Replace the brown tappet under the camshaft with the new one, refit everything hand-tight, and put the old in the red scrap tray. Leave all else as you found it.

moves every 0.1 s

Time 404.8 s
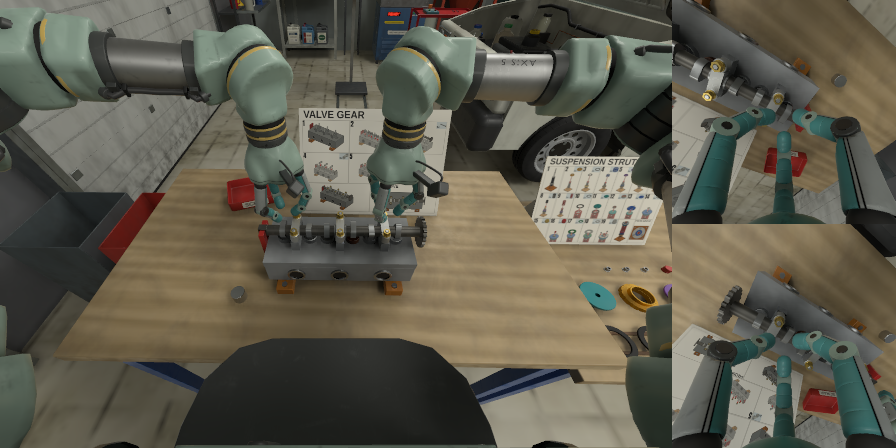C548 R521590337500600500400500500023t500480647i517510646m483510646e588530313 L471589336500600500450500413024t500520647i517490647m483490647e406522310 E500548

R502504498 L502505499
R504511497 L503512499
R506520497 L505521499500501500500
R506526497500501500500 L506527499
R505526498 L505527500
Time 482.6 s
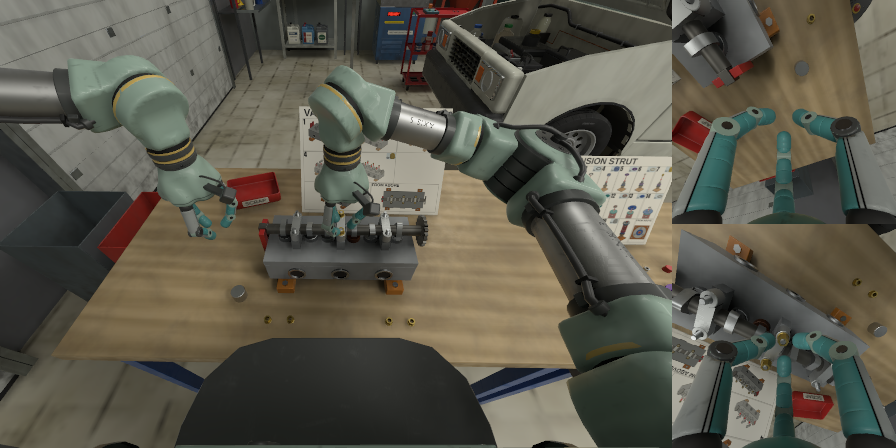C548 R499600337500600500400500501024t500480647i517510646m483510647e566558324 L437595331500600500501500400024t500520647i517490647m483490647e381521290 E500548

R501512499
hold
hold
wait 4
R502499500 L502498499
hold
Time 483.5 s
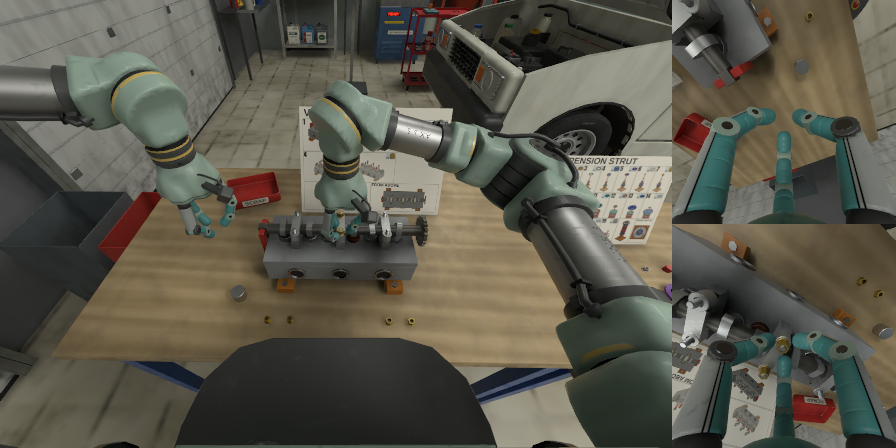C548 R499604337500600500400500501024t500480647i517510646m483510647e566560324 L437595331500600500499500400024t500520647i517490647m483490647e381521290 E500548

hold
hold
R501498498500498500500t500504500i497498500m504498500 L501499498
R501498498500496500500t500505500i496498500m505497500
R501498498500494500500t500505500
R502499499500493500500t500505500i496498500m505497500
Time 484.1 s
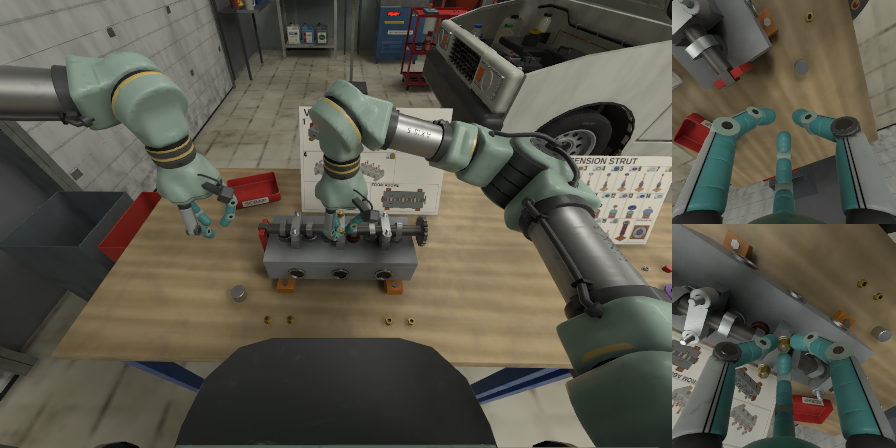C548 R499604337500600500400500497015t500485647i514508646m487508647e566560324 L437595331500600500499500400024t500520647i517490647m483490647e381521290 E500548

R502499499500490500500t500505500i496498500m505497500
R501499499500485500500t500505500i496498500m505497500
R501499499500476500500t500499500i498499500m501499499
R501499499500466500500t500507496i492495495m510494494
R501499499500454500500t500514492i485490490m518490488
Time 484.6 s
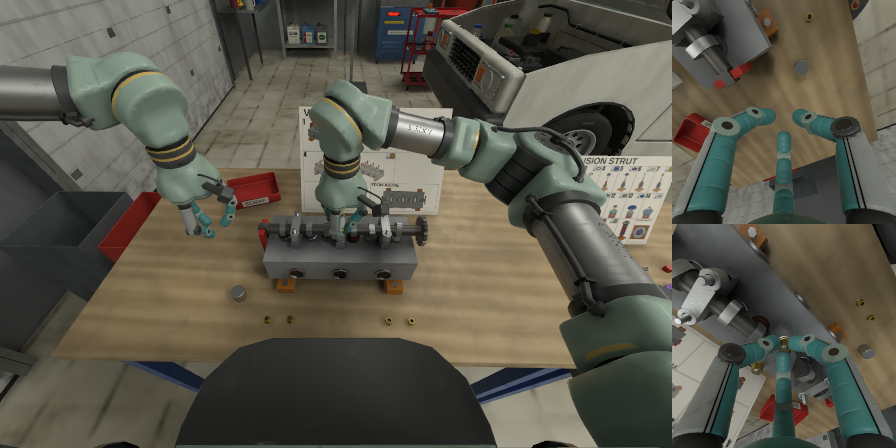C548 R499604337501600500405501469010t500487647i511507647m489506647e567557324 L437595331500600500499500400024t500520647i517490647m483490647e381521290 E500548

R501498499500444501500t500519489i480487485m523488484
R501498498500438501500t500513493i487491491m516492490e503486499
R501498498500435500500i486491491m517491490
R501498498500435500500t500514492i483490489m518490488
R501497498500435500500t500516491i481489487m520488486
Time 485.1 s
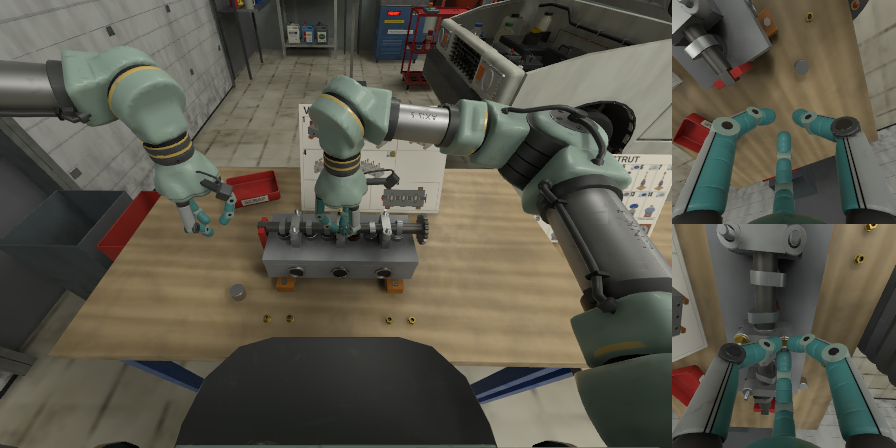C548 R499602337500600500465500406007t500489646i511506646m490506647e568549323 L437593331500600500499500400024t500520647i517490647m483490647e381520290 E500548

R502498498500435500500t500517491i481488487m521488486
R502498499500435500500
R502498499500434500500
R501498499500434500500e500488499
R502498499500435500500
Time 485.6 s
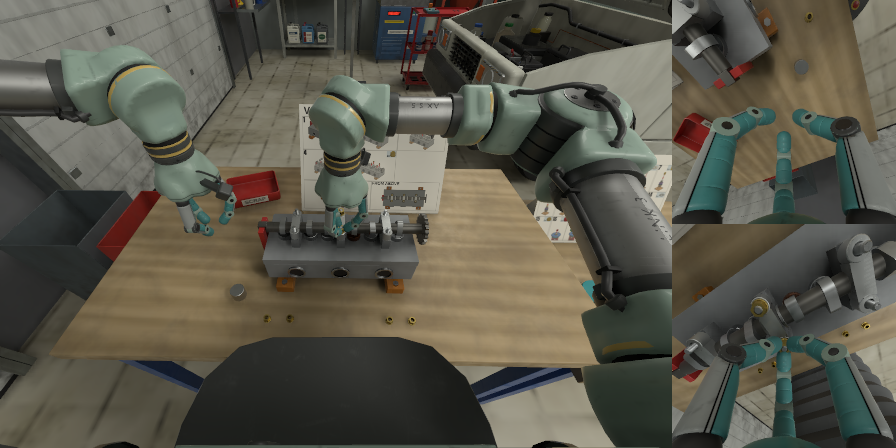C548 R499602337500600500559500419007t500489646i511506646m490506646e568542323 L437593331500600500499500400024t500520647i517490647m483490647e381520290 E500548

R502498499500435500500
R502498499500435500500
R501498499500434500500
R501498499500434500500
R501498499500435500500
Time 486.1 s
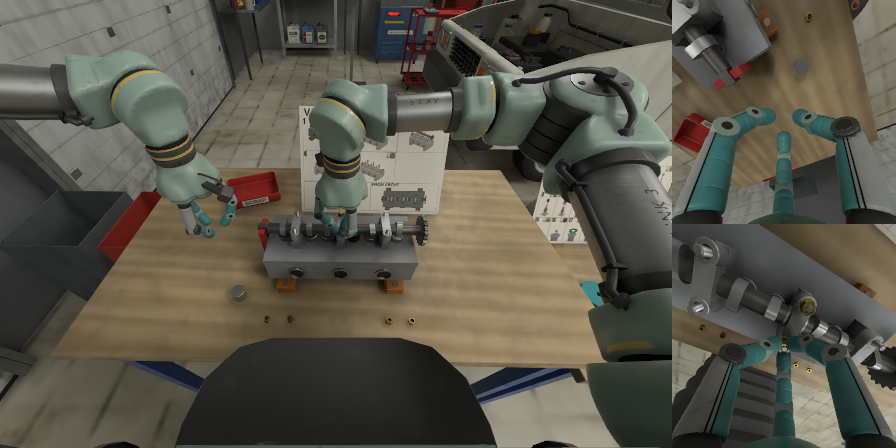C548 R499603337500600500600500504007t500489646i511506646m490506646e568537322 L437595331500600500499500400024t500520647i517490647m483490647e381520290 E500548

R502498499500435500500
R501498499500435500500
R501498499500434500500e499494499
R501498499500434500500
R501498499500434500500
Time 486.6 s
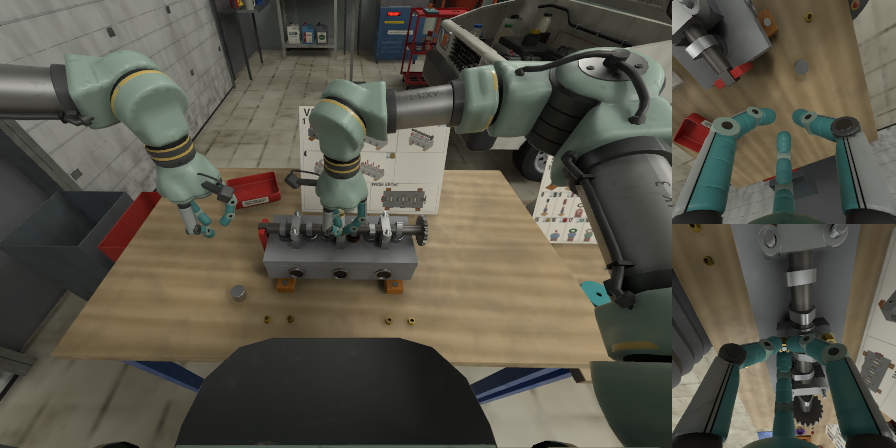C548 R499603337500600500552500585007t500489646i511506646m490506646e567533321 L437595331500600500499500400024t500520647i517490647m483490647e381520290 E500548

R501498499500435500500
R501497499500435500500
R501498499500438500500
R501498499500456500500
R501498499500477500500
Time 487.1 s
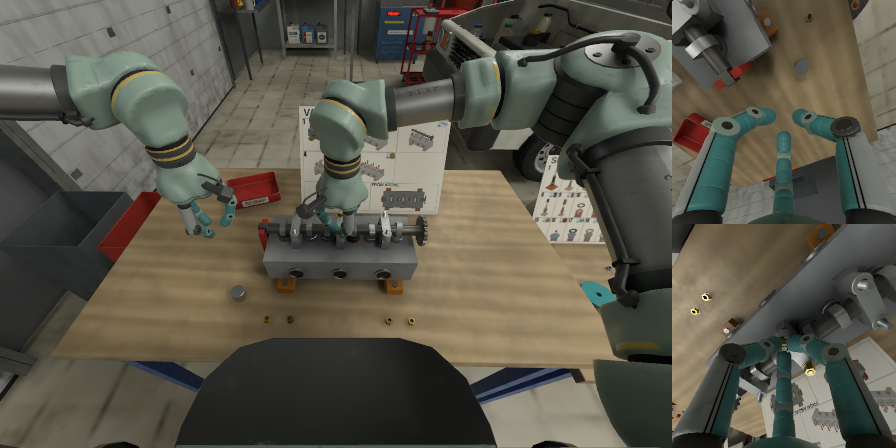C548 R499603337500600500464500593007t500489646i511506646m490506646e566530320 L437595331500600500499500400024t500520647i517490647m483490647e381520290 E500548

Rt500515492i484490490m518490489
Rt500512494i487492492m515492491
hold
Rt500509495i490494494m512493493
R501498499500503501500t500503498i496498498m504498498
R501498499500507501500t500499500i501500500m499500500
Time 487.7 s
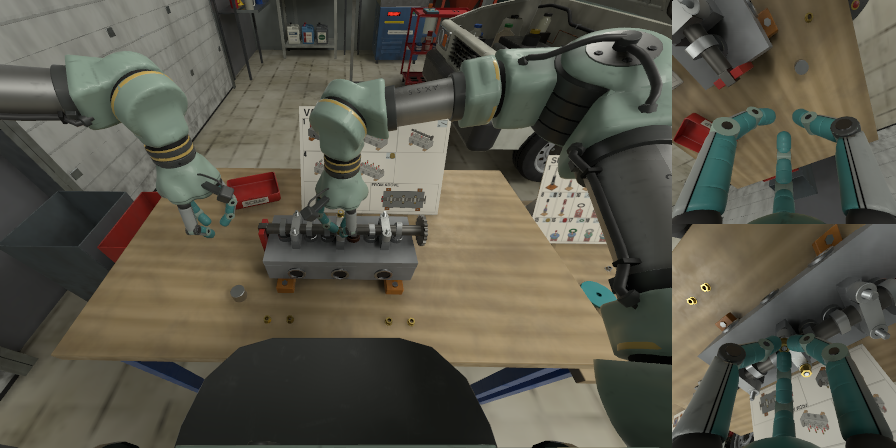C548 R499603337500600500460500592009t500487647i512506646m490506647e566529320 L437595331500600500499500400024t500520647i517490647m483490647e381520290 E500548

R501498499500516500500t500498500i502501500m498501500
R501498499500526500500t500497500i502502500m497502500
R500499498500542500500t500497500i503502500m497502500
R501499498500556500500t500496500i503502500m496502500
R501499499500565500500
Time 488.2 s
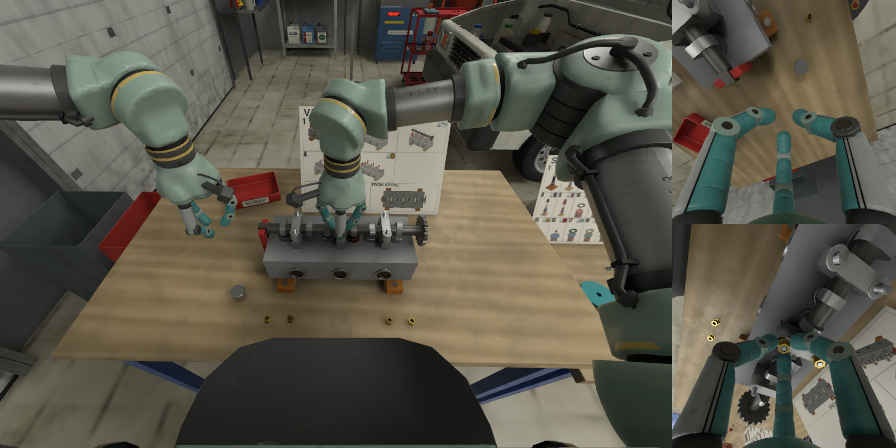C548 R499603337500600500514500599018t500483647i515508646m486508647e567531320 L437595331500600500499500400024t500520647i517490647m483490647e381520290 E500548

R501499499500568500500e502513503
R501499499501569500500
R501499498501569500500
R501499499501569500500
R501499498500569501500
